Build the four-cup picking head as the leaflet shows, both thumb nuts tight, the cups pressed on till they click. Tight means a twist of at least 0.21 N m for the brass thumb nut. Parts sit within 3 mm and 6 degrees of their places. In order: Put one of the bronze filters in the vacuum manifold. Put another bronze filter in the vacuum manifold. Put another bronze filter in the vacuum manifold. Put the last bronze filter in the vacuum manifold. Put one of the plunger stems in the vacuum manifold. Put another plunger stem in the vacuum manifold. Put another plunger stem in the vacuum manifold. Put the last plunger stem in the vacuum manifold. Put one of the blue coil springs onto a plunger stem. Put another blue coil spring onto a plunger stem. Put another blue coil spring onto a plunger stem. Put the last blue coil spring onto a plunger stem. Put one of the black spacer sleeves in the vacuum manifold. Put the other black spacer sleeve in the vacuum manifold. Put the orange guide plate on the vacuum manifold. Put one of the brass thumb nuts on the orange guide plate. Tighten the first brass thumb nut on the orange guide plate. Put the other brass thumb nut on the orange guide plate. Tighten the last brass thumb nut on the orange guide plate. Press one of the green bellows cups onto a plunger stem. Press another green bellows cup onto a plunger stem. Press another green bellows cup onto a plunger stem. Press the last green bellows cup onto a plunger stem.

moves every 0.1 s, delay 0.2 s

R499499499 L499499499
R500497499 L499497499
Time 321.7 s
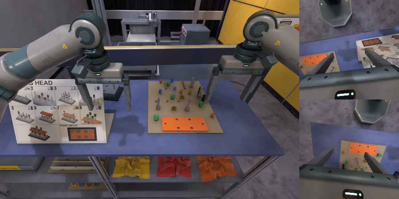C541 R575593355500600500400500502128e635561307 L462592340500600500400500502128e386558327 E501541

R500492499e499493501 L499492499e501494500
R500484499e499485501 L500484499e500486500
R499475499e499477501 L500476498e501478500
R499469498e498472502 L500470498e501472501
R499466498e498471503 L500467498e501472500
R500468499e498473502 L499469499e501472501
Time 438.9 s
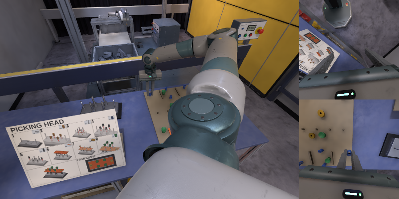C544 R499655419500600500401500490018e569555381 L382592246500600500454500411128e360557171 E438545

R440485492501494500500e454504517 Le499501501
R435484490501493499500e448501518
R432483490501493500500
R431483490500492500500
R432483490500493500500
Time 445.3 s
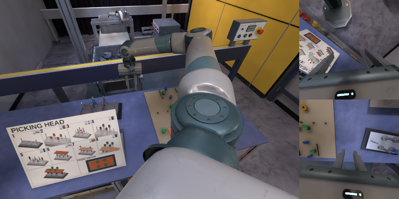C544 R471645420500600500401500488035e551557388 L383592246500600500454500411128e361558171 E438545

R568508512500510500500
R568507512500510500500e538497482
R568507512500510499500e534498482
R568508512500510499500e532499482
R567508513500509500500e530499483 Le501501502
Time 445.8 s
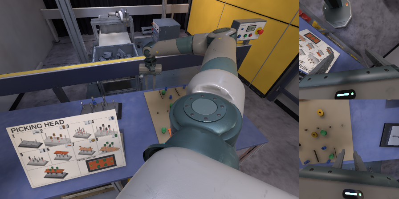C544 R500649426500600500400500502035e570555380 L383592246500600500454500411128e360558171 E438545

R565513512500509500500
R559518511500509500500
R547523507500507499500
R530522504
R514517502501502500500
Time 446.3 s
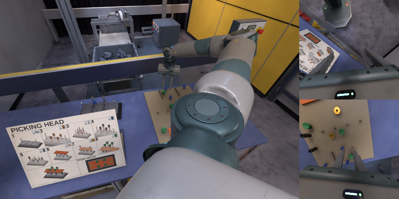C544 R530655432500600499402500518035e582554373 L382592246500600500454500411128e360558171 E438545

hold
hold
hold
hold
hold
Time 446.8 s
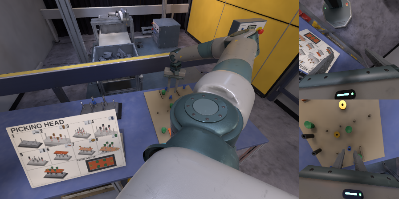C544 R538662434500600500402500522035e583554373 L382592246500600500454500411128e360558171 E438545

hold
hold
R500503498e499506501
R499509498
R499519498
R499527498500499500500
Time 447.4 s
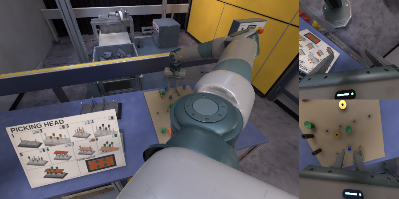C544 R538662434500600500402500522035e583553373 L382591246500600500454500411128e360558171 E438545

R500530498
R500528498
R500521499
R500513499
R501506499
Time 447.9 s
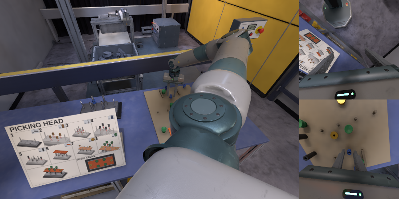C544 R538672433500600500402500521035e578555376 L382591246500600500454500411128e360557172 E438545

hold
hold
R500499499
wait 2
R500499499500500500465
hold
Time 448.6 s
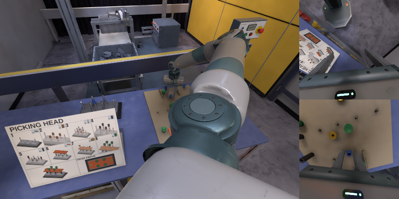C544 R538675433500600500402500521035e576556377 L382591246500600500454500411128e360557172 E438545

hold
hold
R500494498
R500487498
R498474498
R493459497500499500500
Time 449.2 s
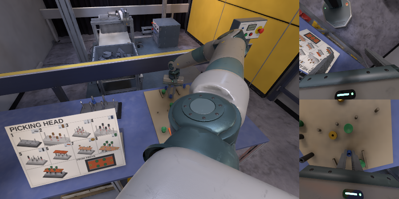C544 R538675433500600500402500521018e576556377 L382591246500600500454500411128e360557172 E438545

R483452495500497500500
R469454491500495500500
R463465490500494500500
R465478491500494500500
R476488494
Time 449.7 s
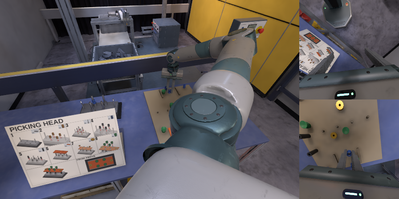C544 R532660432500600500402500518018e581553374 L382591246500600500454500411128e360557172 E438545

R488495497500498500500
hold
hold
hold
hold
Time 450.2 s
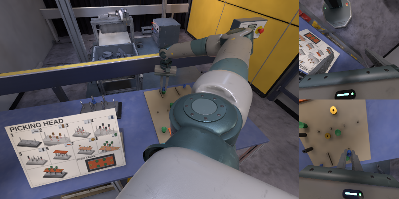C544 R523655430500600500401500513018e580553375 L382591246500600500454500411128e360557172 E438545

R493497497500499500500
R485495495500497500500
R469492491500494500500
R455489489500492500500
R442486487500491500500
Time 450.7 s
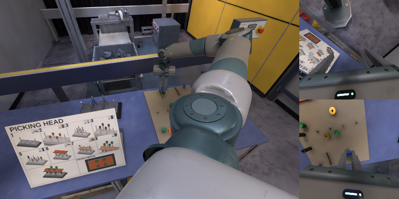C544 R520654429500600500401500511018e578553376 L382591246500600500454500411128e360557172 E438545

R437485485500490500500
R435485484500489500500
R435485484500489500500
R435485484500489500500e455503518
R435484484500489501500e453500517
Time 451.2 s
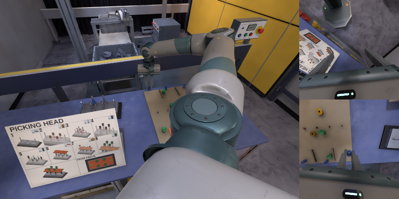C544 R495649424500600500400500497018e567555382 L382591246500600500454500411128e360557172 E438545

R434484484500489501500
R435484484500489501500
R435485484500489500500
R434485484501489500500
R435485484501489500500
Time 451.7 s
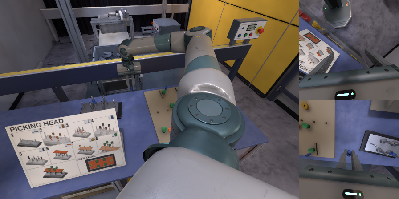C544 R470644418500600500402500482018e548556388 L383591246500600500454500411128e360557172 E438545

R434485484501489501500e439496505
R435486485500489501500
R436490485500490501500
R446501486500491500500
R459512489501493500500
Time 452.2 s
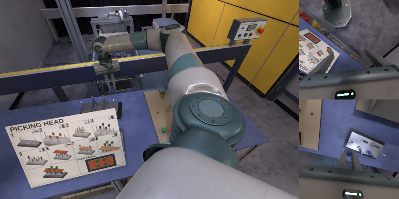C544 R439638412500600500406500465018e524555391 L383591246500600500454500411128e361557172 E438545

R477517493
R490516497
R498510498
R501504499
hold
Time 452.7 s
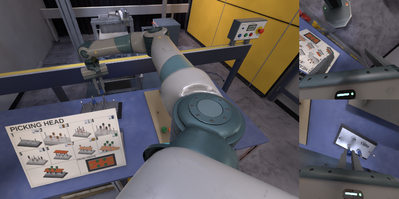C544 R426642409500600500409501458018e508557390 L383591246500600500454500411128e361557172 E438545

hold
hold
hold
hold
hold
R501502498
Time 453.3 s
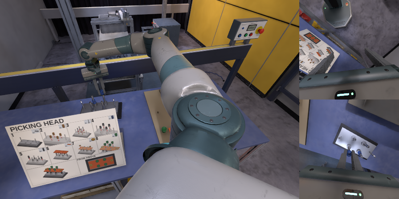C544 R426643409500600500409500458018e508558390 L383591246500600500454500411128e361557172 E438545

R502505498
R502507498
R502508499
R501512499
R500517499
R500524498
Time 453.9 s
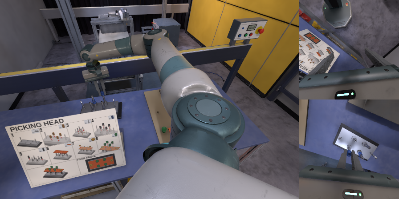C544 R426646409500600500409500458018e508559390 L383591246500600500454500411128e361557172 E438545

R500529498
R501529498
R501525499
R501517499
R501510499
